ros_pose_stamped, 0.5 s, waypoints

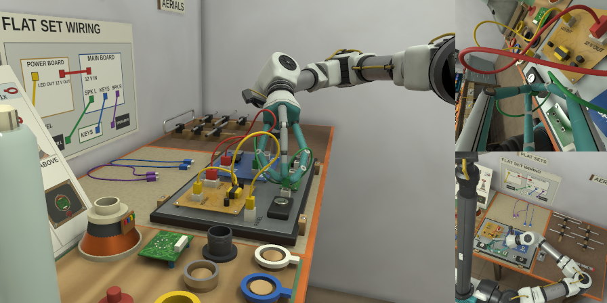R 426 50 812, -23 80 -56, 11 -55 -83, 6, tips 0 -5 199, 7 4 200, -15 2 204. Base. Camera 315 671 1042, 32 -90 -29, -94 -34 1
pose: {position: {x: 0.4263, y: 0.0502, z: 0.8116}, orientation: {x: -0.878, y: -0.102, z: 0.076, w: 0.462}}
gripper: {position: 0.0058}
thumb: {thumb_x: 0.0000, thumb_y: -0.0053, thumb_z: 0.1988}
index: {index_x: 0.0068, index_y: 0.0038, index_z: 0.1998}
middle: {middle_x: -0.0147, middle_y: 0.0017, middle_z: 0.2045}
base: {forward: 0.0000, left: 0.0000, turn_left: 0.000}

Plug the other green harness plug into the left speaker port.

pose: {position: {x: 0.4247, y: 0.0517, z: 0.8085}, orientation: {x: -0.879, y: -0.102, z: 0.076, w: 0.461}}
gripper: {position: 0.0000}
thumb: {thumb_x: 0.0000, thumb_y: 0.0011, thumb_z: 0.1969}
index: {index_x: 0.0026, index_y: 0.0016, index_z: 0.1989}
middle: {middle_x: -0.0026, middle_y: 0.0001, middle_z: 0.2012}
base: {forward: 0.0002, left: 0.0001, turn_left: 0.000}
